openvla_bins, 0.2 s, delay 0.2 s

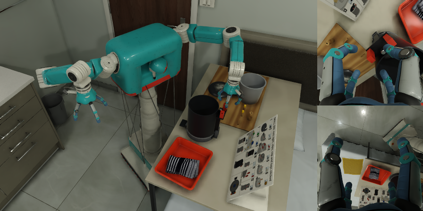R -298 24 1123, 3 72 70, 81 -43 40, 126, tips 0 -73 123, 72 0 123, 0 72 123, -72 0 123. L 378 -25 1377, 1 72 70, -41 64 -65, 71, tips 0 43 123, 41 0 123, 0 -41 123, -41 0 124. Base. Camera 1239, -3 -72 -70

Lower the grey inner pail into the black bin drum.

128 128 128 128 128 128 255 128 128 128 128 128 128 128 128 128 128 128 128 150 108 149 128 129 128 224 128 128 128 128 128 128 128 128 128 128 128 128 128 128 128
